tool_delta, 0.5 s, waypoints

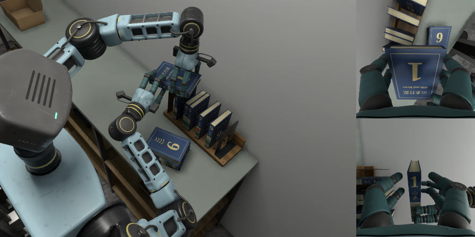R -22 660 678, 44 0 90, 0 -100 0, 50, tips 18 -33 131, 19 33 131, -19 33 131, -19 -33 131. L 68 651 684, 0 100 0, -44 0 -90, 99, tips 19 58 132, 19 -58 132, -19 -58 133, -19 58 132. Base. Camera 1748, 5 78 62, 100 -7 0

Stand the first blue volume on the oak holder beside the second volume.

R501499499500501498467t500516500i500484500m500483500r500516500 L500500499500500500485t500466502i500555496m500554496r500445495 B500500500
